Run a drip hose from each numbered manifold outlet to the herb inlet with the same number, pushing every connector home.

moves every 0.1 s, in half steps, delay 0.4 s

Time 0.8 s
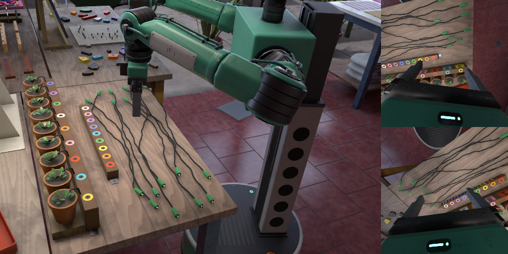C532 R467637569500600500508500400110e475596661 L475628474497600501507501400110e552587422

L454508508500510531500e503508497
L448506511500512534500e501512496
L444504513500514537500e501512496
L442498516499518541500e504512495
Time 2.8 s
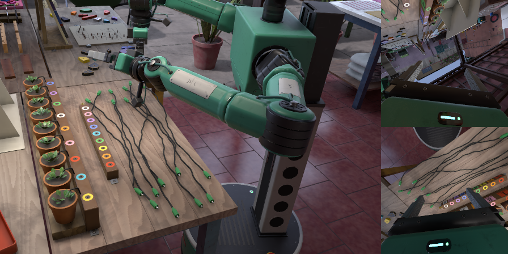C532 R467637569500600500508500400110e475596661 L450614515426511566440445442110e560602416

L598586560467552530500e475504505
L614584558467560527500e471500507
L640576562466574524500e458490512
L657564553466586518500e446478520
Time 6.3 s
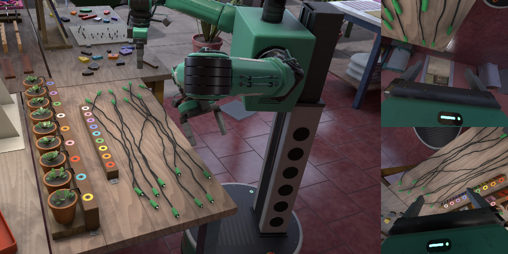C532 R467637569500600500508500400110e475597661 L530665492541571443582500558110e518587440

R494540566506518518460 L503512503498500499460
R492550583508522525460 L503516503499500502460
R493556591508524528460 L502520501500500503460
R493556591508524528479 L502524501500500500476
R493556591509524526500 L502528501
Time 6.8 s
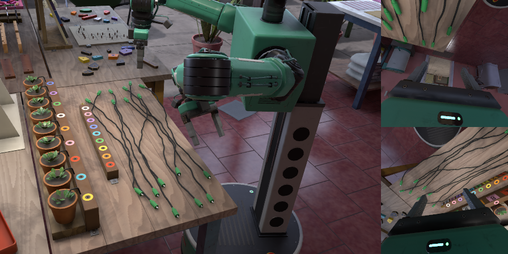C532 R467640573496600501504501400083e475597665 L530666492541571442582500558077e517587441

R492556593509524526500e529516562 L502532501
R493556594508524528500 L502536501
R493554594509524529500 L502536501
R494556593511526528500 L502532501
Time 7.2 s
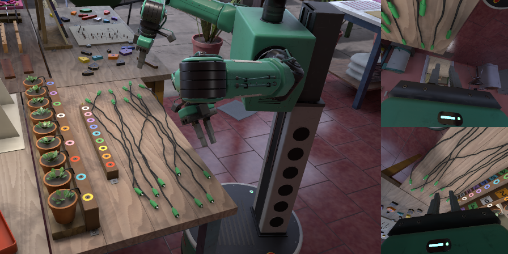C532 R465652591478597509486506401024e480601680 L530670492541571442582500558024e515590441

R494554593508526528500 L502528501
R496554594508524528500 L502524501
R496554594509524526500 L502520501
R497552590509524526500 L503514500
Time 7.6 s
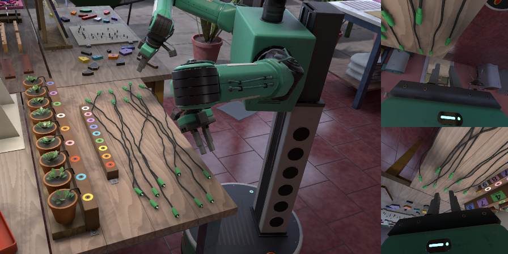C532 R462664611461590520467507406024e487605693 L530678492541570442582500558024e512595442

R498548580508522525500 L503512500
R499540554505514515500 L501510498e496500502
R499532526503506508500 L500506500
R500518506 L500502500
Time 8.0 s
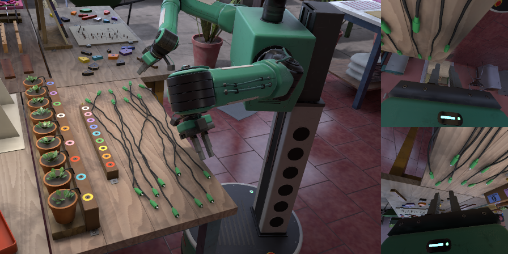C532 R461676631449579533449504414024e494613704 L530684492541570442582500558024e510599443

R501506498
L503500500
R503498500
hold
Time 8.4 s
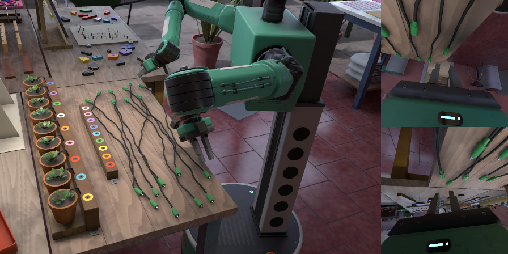C532 R460685644444571542440500420024e499619709 L530686492541571442582500558024e509600444

hold
hold
hold
R503496500 L503498497
hold
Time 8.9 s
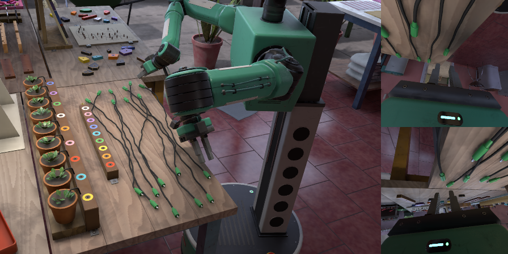C532 R460686643443571543440500420024e499620708 L530686492541571442582500558024e509600444

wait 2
R501516498 L504516495500504500500
R501532498 L508534491500510500500
R500544497e489516491 L510546488500512500500
R498546499500502500500 L510548488500512503500
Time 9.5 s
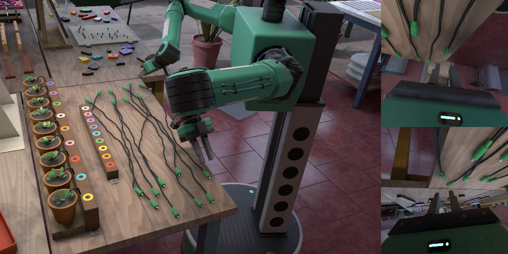C532 R460686643443571543440500420024e499619708 L530686492541571442582500558024e509600444

R500538500 L507538492500508503500
R503526500 L504526498
R503518500 L503520500
R503514500 L503518500
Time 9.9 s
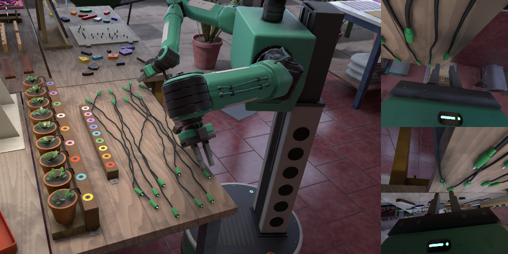C532 R460692643443571542440500420024e497622707 L531692490538570440585500553024e507604445

R503510500
hold
hold
R504506498 L499506502
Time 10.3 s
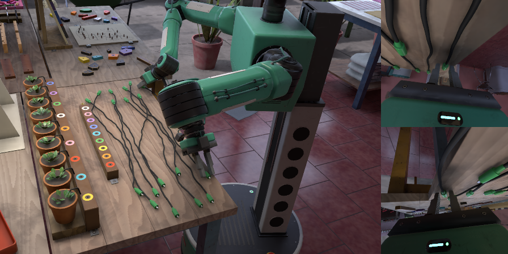C532 R459699643444571543439500421023e496625705 L532699489535571438587501550023e506609446

R505500497498500496477 L497502503503500500477
L497500503
L497500503503500503500
hold
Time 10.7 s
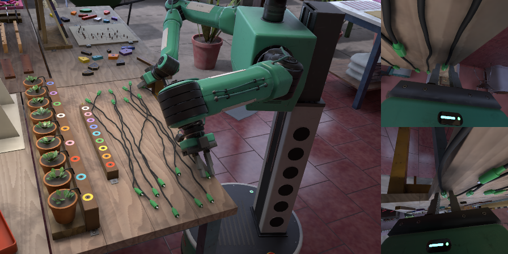C532 R459699643443570543439499421023e496626705 L532699490535570438587500550023e505610446

hold
hold
hold
hold
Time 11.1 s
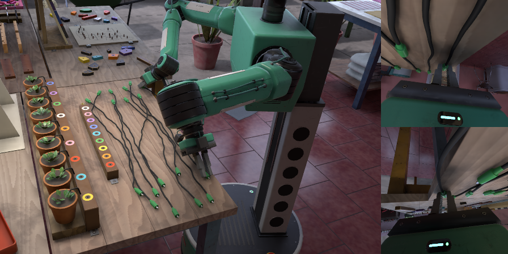C532 R459699643444571543439500421012e496626705 L531699489535570438587500550013e505609446

hold
R508478497497500500500 L502488504
R511458491493500502500 L499472507503498503500
R507442480482502506500 L492454509505496507500e515460492
R506442471471504507500 L488442511505492512500
R503440469467506508500 L484436513508490518500
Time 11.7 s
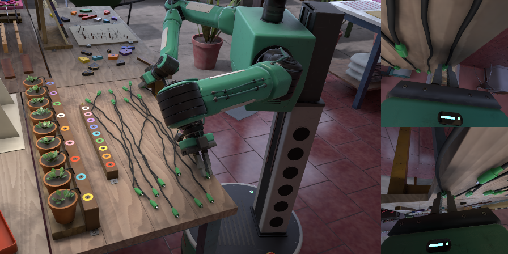C532 R460699643444571543439499421012e496626705 L531699490535570438587500550013e505609446

R505444467464506508500 L481436513512488520500
R505444467464506508500 L478436513513488522500
R504442464462506510500 L478436513513488522500
R501444462464506508500 L475440510513488522500
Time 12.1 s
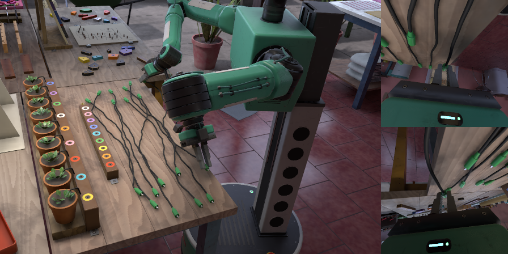C532 R461688639442574534438488422012e499622709 L529690492533574442585503552013e509602444

R499444455464506508500e508484507 L469444508513488522500e552468473
R494446445464508506500 L463450503512488520500e548472478
R492446435463508503500 L459456499512486520500
R485454422464510498500 L453464497513486522500
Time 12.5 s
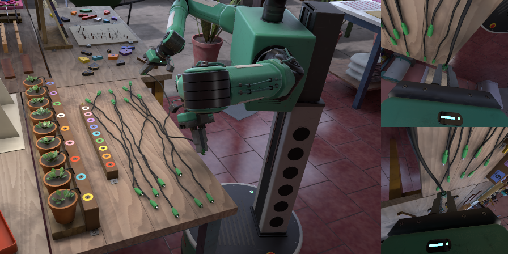C532 R462676631439577517436464432012e504619714 L525677495525584452579511560013e519593437

R479458408467510495500 L448468493513488522500
R472470400471510491500e436492430 L441474489512488523500
R469478395476510488500 L436480485512488523500
R469482395479510487500 L434484485512488523500
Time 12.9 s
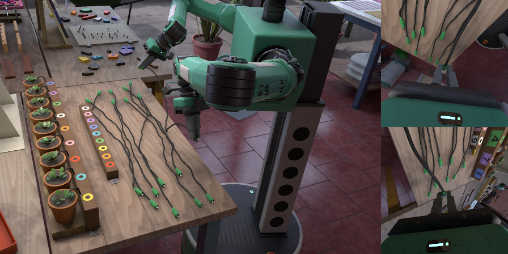C532 R461665620436577499435445448012e503616713 L517666496516591462571517569013e531587431

R469482395479510487500 L432484484513488522500e526510485
R469482397479508487500 L431484483513488522500e523512485
R469482397480508486500 L432484481512488523500e520512488
R471484396480510486500 L431486483512488523500e515514489
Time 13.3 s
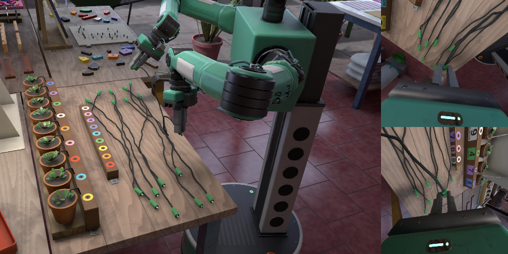C532 R455658599441580488427440466012e490615699 L504661494504596471561520577013e539589426

R469482395478510486500 L431486483513488525500e511514493
R468482396478510486500 L431484483515486523500e511510493
R469482397479508487500 L432482484513486522500
R469482397479508487500 L432482484512488523500
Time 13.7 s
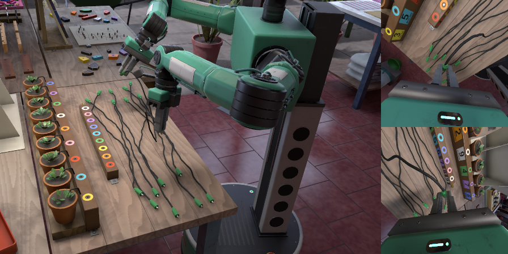C532 R448655577448583480419445480012e479615681 L489658490491598480550522584013e544592423

R468480396479510487500 L434486485512488523500
R468480396479510487500 L441492489512488523500
R469480397479510487500 L450498491512488523500
R468480399479510487500 L461506496512488523500
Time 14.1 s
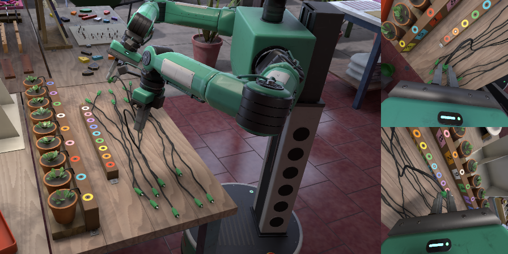C532 R441651554456585471412452494012e472617662 L474655485477597488538520590013e547594421

R468480399479510487500 L473516501513488522500
R467480398479510487500 L486526504513488522500e511520493
R468482396478510486500 L496534507513488522500e515522492
R474496398475510486500 L507542514513488525500e515530492
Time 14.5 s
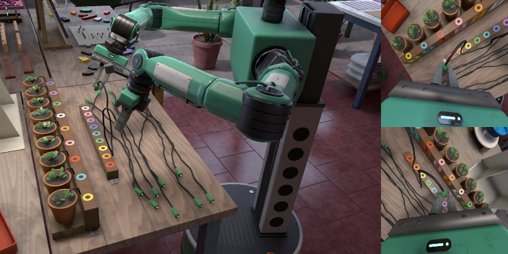C532 R434648531463584461408462506012e470619642 L460654482462592494526518595013e548597420

R481514405473512485500 L516552519513488522500e513534490
R500548429473514485500 L521556521513488522500e511534493
R519578453475512484500 L523556520513488522500
R526590475478510486500 L521552518510490519500
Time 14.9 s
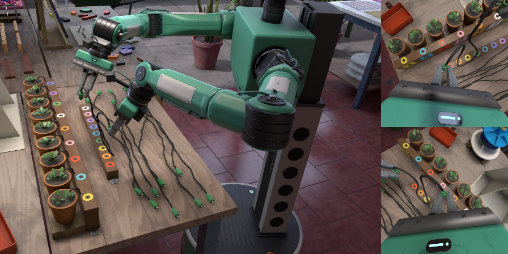C532 R427644508469582451405475518012e471620622 L456660482448585498515512598013e551602419

R529586488481508489500 L517544514508492515500
R522566495488506492500 L511532509
R511544499 L506522505503498503500
R504520501 L503510503
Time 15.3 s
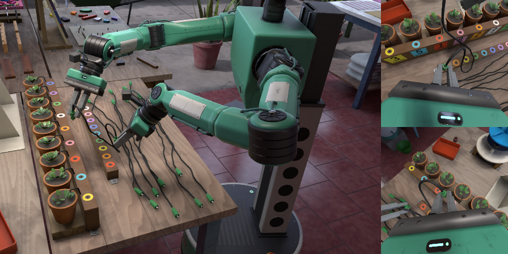C532 R426654491474575439405491530012e474629611 L460672486434576500504504600013e554609417

R503506503
hold
hold
hold
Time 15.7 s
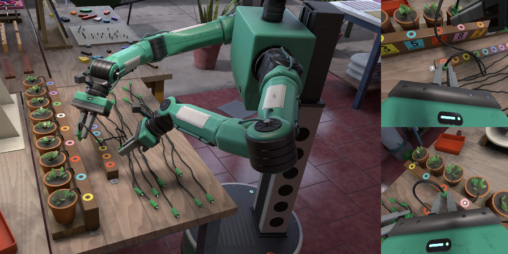C532 R430668489476571434406500535012e476641613 L462680488429571500500500600013e554613416

hold
hold
L502498504
R503496505
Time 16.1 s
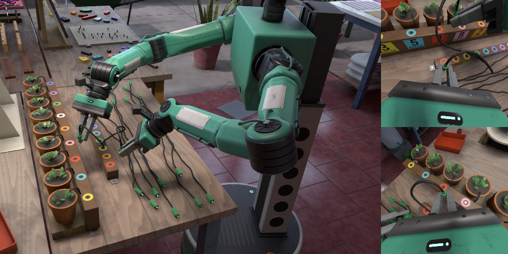C532 R431669489476571434406500534012e476641613 L462680488429571501500499600013e554614416

hold
hold
hold
R499504486 L489506501
R493512471 L473514501498500499500
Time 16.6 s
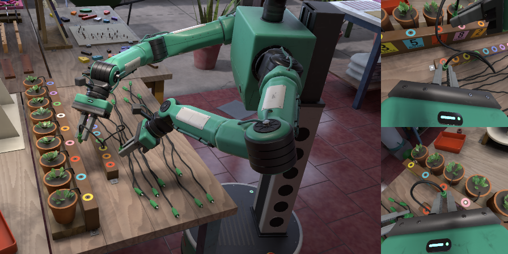C532 R431669489476571434406500534012e476641613 L462680488429571501500499600013e554614416

R491518461 L464520498e460492513
R490518462 L466524500e464498511
R495518475 L477522502500500500500e474504509
R499516489 L490518502e479504509
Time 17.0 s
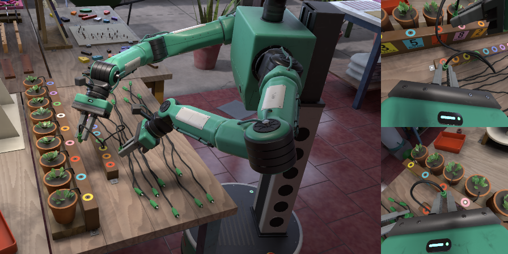C532 R430669488476571434406500534012e476641612 L461681488429571501500499600013e553614417

R501514496 L496514505e484504507
R503514497 L498516506
R504520501 L500520503500500497500
R503520503503500500500 L503518500
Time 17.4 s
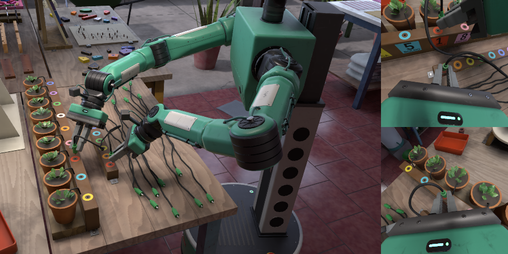C532 R428674480476571434406500534012e479642602 L454686488430571500500500600013e546614419

R502522504 L503518500
R502520504 L503518500
hold
hold
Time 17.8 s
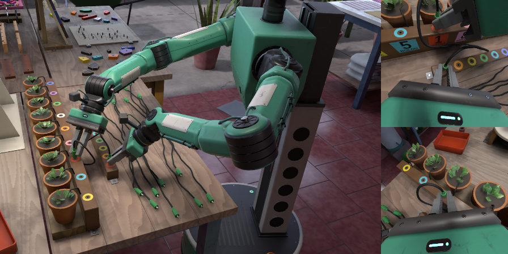C532 R428677479475570433406500535012e480643601 L453689488430571500500500600013e544614420

R500528506507500495500 L502524501501500493500
R502536504508500494500 L502532501501500490500
R502542504511500493500 L502538501
R502548504 L502542501501500490500
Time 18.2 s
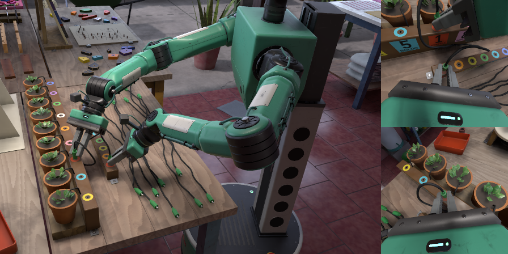C532 R428677479475570433406499534012e480644601 L453689488429571500500500600012e544615420

hold
R502540504 L502536501
hold
hold
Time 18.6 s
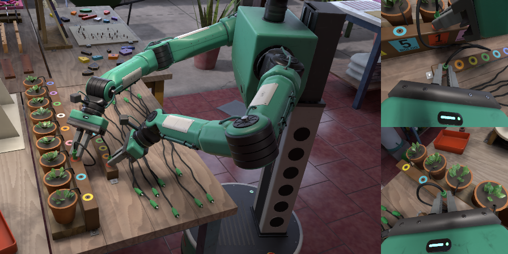C532 R428678479475570434406499535012e481644600 L453691488430571500500501600012e543615420

R500520503505500497500 L500516500501500496500
R500502503503500497514 L500502500501500498514
R500498503501500498500 L500498500500500500500
R500498503501500498500
hold
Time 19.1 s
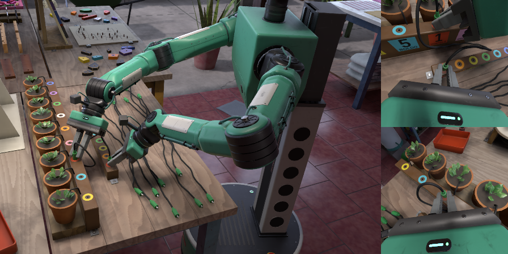C532 R428679479475570433406499535012e481644599 L453691488430572500500500600012e543615420

R503494505 L503494503
R506482518 L516484503
R513464534 L531468503
R521438552506500500497 L547448503498502493497
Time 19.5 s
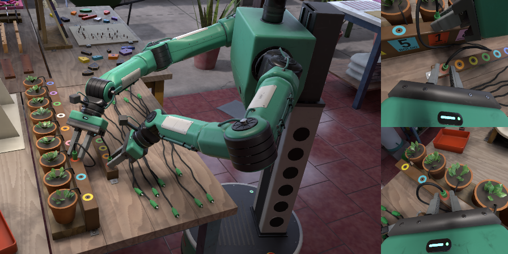C532 R428679479475570433406500535026e480644601 L453691488430572500500500600026e544616420

R526418562514498496500 L556434503496506483500
R525408566522498493500 L548436502492508475500
R521410568530498489500 L538444501489510470500
R511428583534498487500 L531450500489512467500
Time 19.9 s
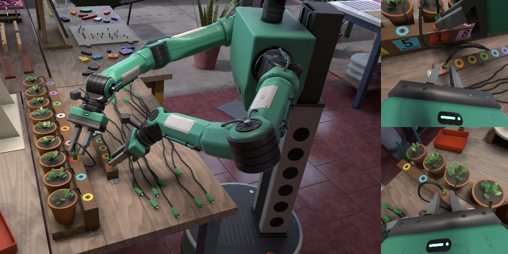C532 R429675482476571434406500535026e478643605 L456688488430572500500500600026e547615418

R504452600537498487500 L530452502489512467500
R495482617537498487500 L530452502489510467500e481460510
R488504621534496487500 L530452502489510467500
R483516625533498489500 L530456499489510467500
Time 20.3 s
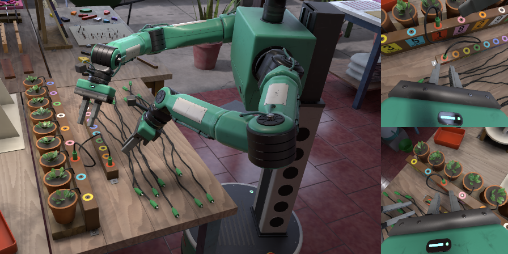C532 R434657496479581445406499534023e473630613 L466675488443582499506505600023e553610417

R483516625533498489500 L526462494490512465500
R483516625533498489500 L521470484492512467500
R483516625533498489500 L515480476490510468500
R484516623533498489500 L509494465489510467500
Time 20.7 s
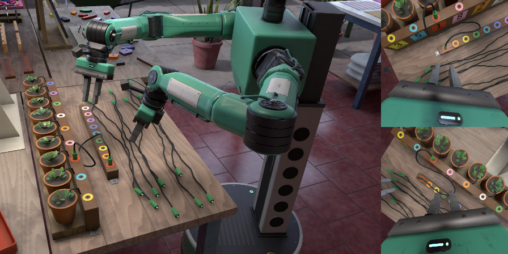C532 R432652518488594468405498532023e471621622 L472665487464593496516510598023e551602419

R482516622534498487500 L504506459489512467500e473486513
R482520622534498487500 L502518457489512467500
R484526620535498490500e503464534 L503526460488510468500
R484532620535498490500e502456528 L505534467488510468500
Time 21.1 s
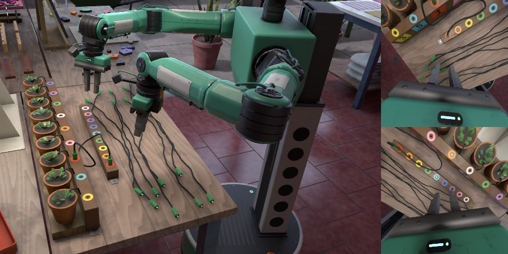C532 R428656544495599490405498530023e470618633 L476658484488599492527511596023e547597421

R484532618533498489500e505458522 L504540474490510468500
R485540613533498489500e505468515 L504544480490512468500
R483544612532498490500e502486510 L506548481488512468500
R486548609532498490500e500496503 L504548483488510468500
